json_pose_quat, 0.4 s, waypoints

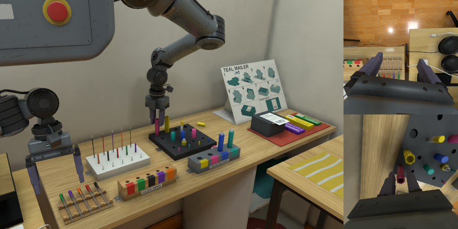R 396 -440 86, 0 0 -100, -77 -63 0, 32. L -11 -13 170, -24 -6 -97, 4 100 -7, 94. Base. Camera -661 -22 624, 83 -38 -40, -41 -91 2
{"right": {"position": [0.396, -0.440, 0.086], "rotation": [0.002, 0.904, -0.428, -0.001], "gripper": 0.032}, "left": {"position": [-0.011, -0.013, 0.170], "rotation": [0.118, -0.025, -0.992, 0.032], "gripper": 0.094}, "base": [0.000, 0.000, 0.000]}

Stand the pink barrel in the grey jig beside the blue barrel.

{"right": {"rotation": [0.003, 0.903, -0.430, 0.002], "gripper": 0.014}}
